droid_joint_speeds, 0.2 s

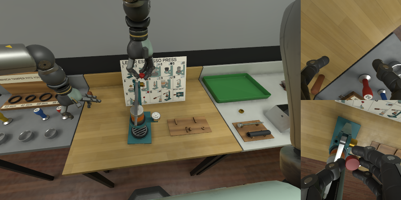R joints 134 4 -121 80 -71 48 -128, 556 -23 339, -1 0 -100, 34 -94 -1, 20, tips 0 -17 144, 23 11 144, 0 20 147, -23 9 145. L joints 120 44 -130 101 -67 15 93, 547 304 147, 3 1 -100, -64 77 -1, 74, tips 0 47 145, 23 -102 129, 0 -45 146, -23 -101 131. Torso joints 777. Base. Camera 134 -8 642, 66 -9 -74, -13 -99 0

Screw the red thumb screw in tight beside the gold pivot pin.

[0.00, -0.54, -0.27, -0.62, 0.13, 0.42, -0.03, 0.96, 0.000, 0.000, 0.000, 0.000, 0.000, 0.000, 0.000, 0.000, 0.000, 0.000, 0.000, 0.000, 0.00, -0.01, 0.01, 0.01, -0.01, 0.00, 0.01, 0.41, 0.000, 0.000, 0.000, 0.000, 0.000, 0.000, 0.000, 0.000, 0.000, 0.000, 0.000, 0.000, -0.001, 0.000, 0.000, 0.00]
